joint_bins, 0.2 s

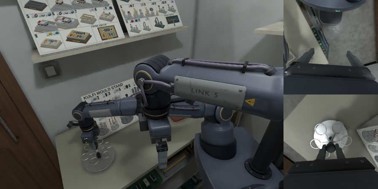R joints -14 75 -66 40 43 79 165, 669 -259 112, 0 0 -100, -9 -100 0, 30. L joints -41 20 0 86 -15 88 43, 377 25 376, 0 0 -100, 0 100 0, 110. Torso joints 586. Base. Camera 424 317 727, -5 -86 -51, -99 11 -9

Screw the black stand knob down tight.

128 128 127 127 127 129 129 95 128 128 128 128 128 128 128 255 128 128 128 128
